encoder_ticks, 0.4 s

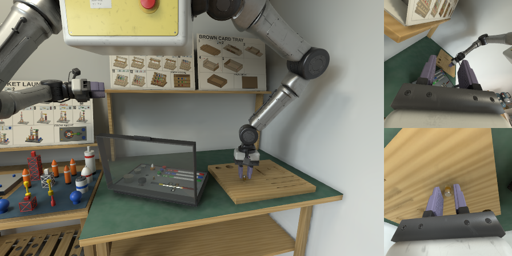R joints 46 60 -122 103 28 -37 -96, 212 -371 56, 0 0 -100, 1 100 0, 25. L joints -37 18 23 131 114 -66 -50, 255 250 391, 47 -88 0, -76 -41 50, 47. Torso joints 767. Base. Camera -562 -199 422, 97 7 -22, 7 -100 2
2566,2728,658,3216,2366,1623,953,25,1623,2255,2312,3542,3350,1292,1476,47,767,0,0,2048

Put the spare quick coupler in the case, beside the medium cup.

2558,2719,660,3201,2362,1629,957,25,1623,2255,2312,3542,3350,1291,1476,47,767,0,0,2048
